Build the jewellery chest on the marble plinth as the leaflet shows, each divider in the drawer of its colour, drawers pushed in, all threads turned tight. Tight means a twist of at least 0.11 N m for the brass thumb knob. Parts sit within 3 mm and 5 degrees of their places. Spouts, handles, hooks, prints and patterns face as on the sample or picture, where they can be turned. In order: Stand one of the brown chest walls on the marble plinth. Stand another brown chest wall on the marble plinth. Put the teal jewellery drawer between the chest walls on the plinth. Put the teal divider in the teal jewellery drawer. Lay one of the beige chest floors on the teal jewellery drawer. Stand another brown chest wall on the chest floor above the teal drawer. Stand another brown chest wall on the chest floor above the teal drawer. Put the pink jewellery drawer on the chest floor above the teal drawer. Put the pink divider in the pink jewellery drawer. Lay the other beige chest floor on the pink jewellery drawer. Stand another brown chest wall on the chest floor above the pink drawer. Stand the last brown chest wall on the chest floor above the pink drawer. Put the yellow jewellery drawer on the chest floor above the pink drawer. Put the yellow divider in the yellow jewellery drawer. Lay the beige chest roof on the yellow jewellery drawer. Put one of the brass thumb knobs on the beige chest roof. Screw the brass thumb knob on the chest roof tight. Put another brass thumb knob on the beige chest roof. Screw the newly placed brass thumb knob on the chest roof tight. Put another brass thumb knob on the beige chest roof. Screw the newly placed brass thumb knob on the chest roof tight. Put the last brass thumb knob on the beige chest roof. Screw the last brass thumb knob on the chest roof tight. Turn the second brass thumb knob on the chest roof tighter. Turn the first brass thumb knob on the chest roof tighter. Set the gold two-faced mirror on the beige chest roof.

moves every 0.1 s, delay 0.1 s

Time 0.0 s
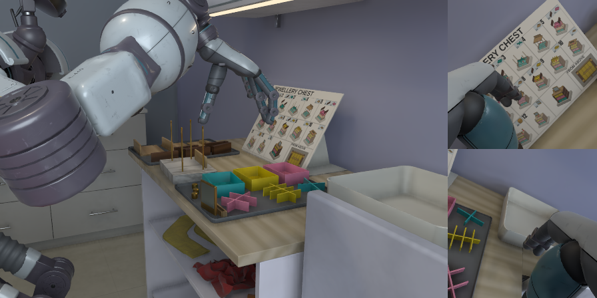C513 R507532468501600500599499515119t521486652i530630654m506630655e448525363 L508536621500600500401500485119t522514652i530370654m506370654e399547663

hold
B499502500
B498508500
B496515500
B493523500
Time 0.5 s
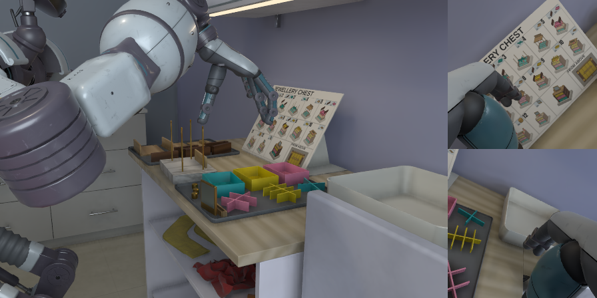C513 R506532469501600500599499515119t521486652i530630654m506630655e447525364 L507536622500600500401500485119t522514652i530370654m506370654e399547664

B491529500
B490533500
B490534500
B490534501
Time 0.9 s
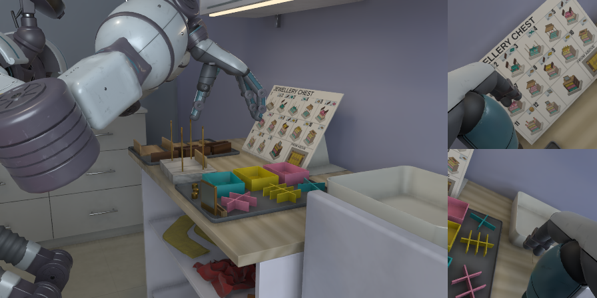C513 R501532481501600500599499515119t521486652i530630654m506630655e442525375 L501536634500600500401500485119t522514652i530370654m506370654e394547674

B490532501
B491528500
B493522500
B496514500
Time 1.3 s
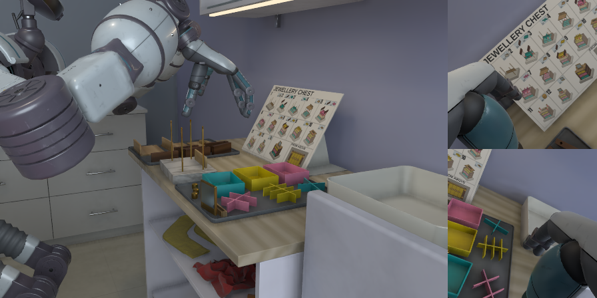C513 R495532494501600500599499515119t521486652i530630654m506630655e436525387 L495536646500600499401500485119t522514652i530370654m506370654e388547686

B498506500
hold
hold
hold
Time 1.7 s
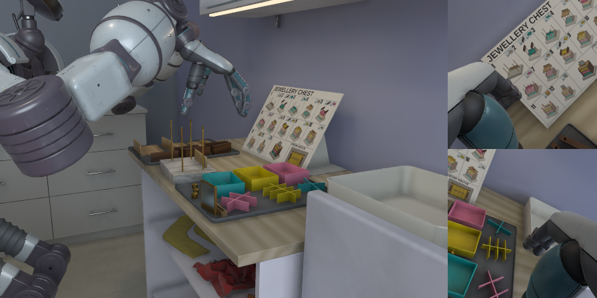C513 R494532496501600500599499515119t521486652i530630654m506630655e435525391 L494536648500600499401500485119t522514652i530370654m506370654e386547690

hold
hold
hold
hold
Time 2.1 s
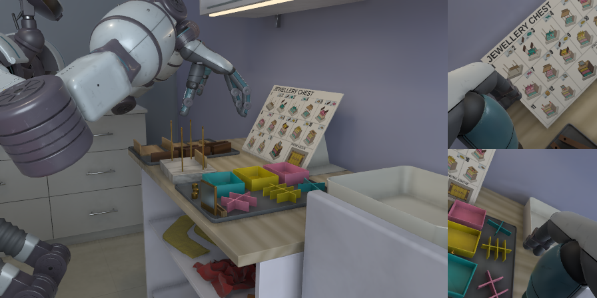C513 R494532496501600500599499515119t521486652i530630654m506630655e435525391 L494536648500600500401500485119t522514652i530370654m506370654e386547690

hold
hold
Ri502500500m501500500
Ri503500500m502500500
Ri503500500m503500500
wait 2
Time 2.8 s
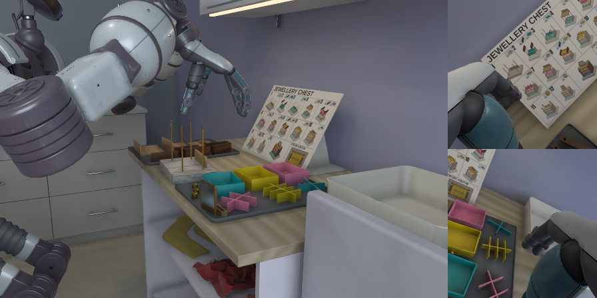C513 R494532496501600500599499515119t521486652i533629654m508630655e435525391 L494536648500600500401500485119t522514652i530370654m506370654e386547690

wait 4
Li502500500m501500500
Li503500500m502500500
Li503500500m503500500
hold
hold
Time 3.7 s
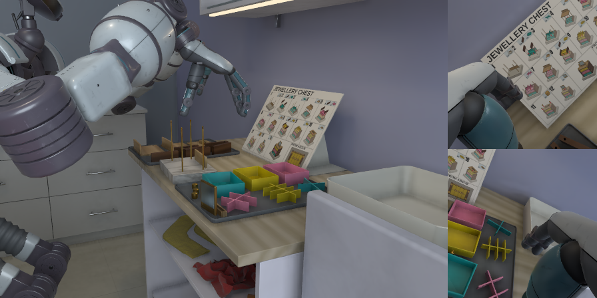C513 R494532496501600500599499515119t521486652i533629654m509630655e435525391 L494536648500600500401500485119t522514652i533371654m508370654e386547690

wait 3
L500500499500501500500
L501500497500502500500
L502500494501505501500e501494502
L503501490502508501500e501488503
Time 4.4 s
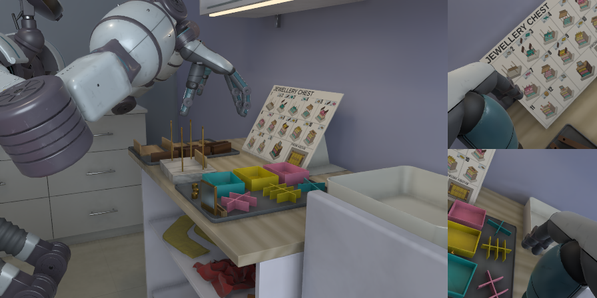C513 R494532496501600500599499515119t521486652i533629654m509630655e435525391 L495536647500600500401500487119t522514652i533371654m509370654e386547690

L504500488502511501500e501485504
L504501486502514502500e501484504
L504501485502516502500e500481505
L503502483501517502500e499479505
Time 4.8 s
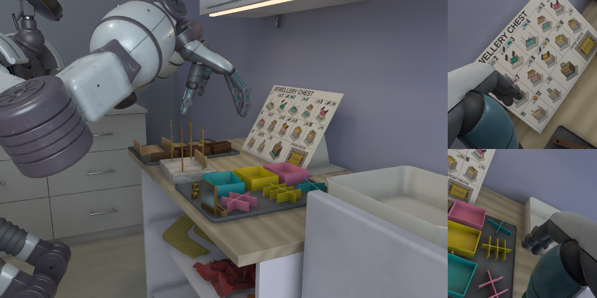C513 R494532496501600500599499515119t521486652i533629654m509630655e435525391 L496536642498600504400498504119t522514652i533371654m509370654e387542691

L502503483501518502500e498477506
L502504485501518501500e497476506
L501504487500518501500e494475507
L501504488499518501500e494475506
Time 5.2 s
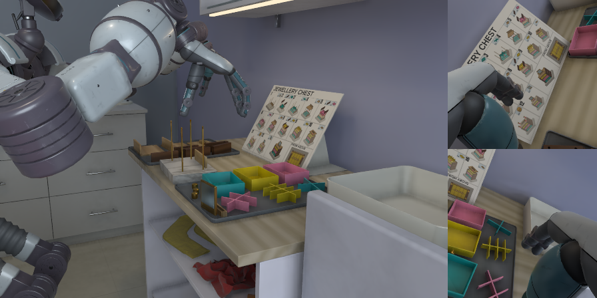C513 R494532496501600500599499515119t521486652i533629654m509630655e435525391 L497538636497600507404495528119t522514652i533371654m509370654e387532693

L500504491498517501500e493474506
L500504494497516500500e491476506
L499503497497514499500e489477506
L499503500496512499500e488479506
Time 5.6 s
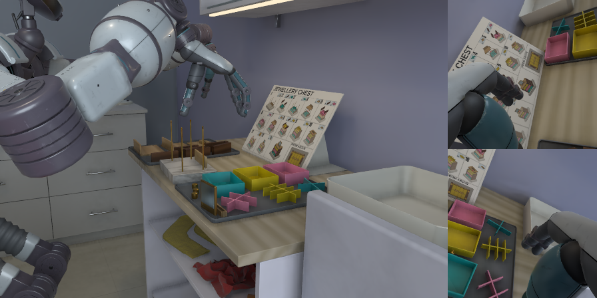C513 R494532496501600500599499515119t521486652i533629654m509630655e435525391 L497539632497600506414494550119t522514652i533371654m509370654e384522695

L499502501496510498500e489481505
L500502503496509498500e488483505
L500501504496507498500e489485504
L500501505496506498500e491488503
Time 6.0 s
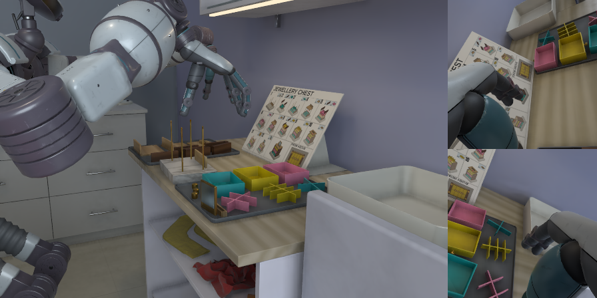C513 R494532496501600500599499515119t521486652i533629654m509630655e435525391 L497540633500600502422499562119t522514652i533371654m509370654e380514697

L500501505496505498500e491491503
L500501505497503498500e493491502
L501500504498502498500e493493502
hold
